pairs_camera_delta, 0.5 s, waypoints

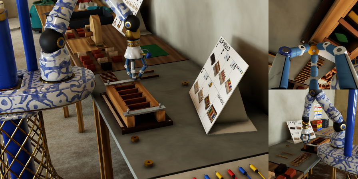R 6 -64 2023, 6 93 37, -95 17 -27, 22, tips 0 -19 145, 18 7 145, -14 12 145. Base. Camera 1638, -7 -93 -37

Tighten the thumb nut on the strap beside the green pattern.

position x=-1 y=-3 z=+0 rotation rx=+0.7 ry=+9.7 rz=+3.8 grip=-14 thumb thumb_x=+0 thumb_y=+18 thumb_z=-9 index index_x=-32 index_y=-7 index_z=-19 middle middle_x=+22 middle_y=-19 middle_z=-17 | base forward=+0 left=+0 turn_left=+0.0
